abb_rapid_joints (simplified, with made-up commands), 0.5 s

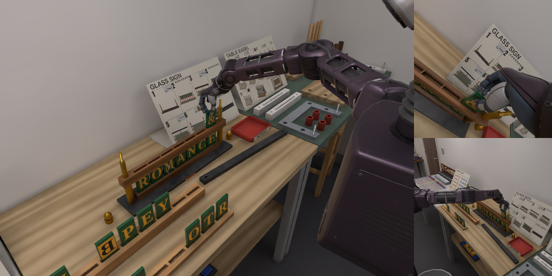R joints 96 46 -118 64 85 -37 33, 647 -335 197, -1 0 -100, 99 -11 -1, 16, tips 13 26 105, 20 54 105, 5 54 105, -8 33 56, -18 33 50. Torso joints 797. Base. Camera 85 403 729, 50 -65 -58, -80 -61 -1
MoveAbsJ [95.6,46.4,-118.1,63.9,84.7,-37.1,32.6], v10, fine, tool0;
g_MoveTo 15.7;
Set_thumb [12.9,25.6,104.9];
Set_index [20.2,54.1,105.3];
Set_middle [5.3,53.7,105.3];
Set_ring [-8.3,33.5,55.7];
Set_little [-17.8,32.6,49.8];
Set_torso [797.4];
Set_base [0.0,0.0,0.0];

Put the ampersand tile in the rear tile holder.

MoveAbsJ [94.9,46.2,-118.1,63.4,84.5,-36.5,32.7], v10, fine, tool0;
g_MoveTo 0.0;
Set_thumb [12.9,32.9,105.0];
Set_index [20.3,44.5,105.4];
Set_middle [5.2,45.4,105.4];
Set_ring [-8.3,33.5,55.6];
Set_little [-17.5,32.5,49.8];
Set_base [0.3,0.1,0.0];
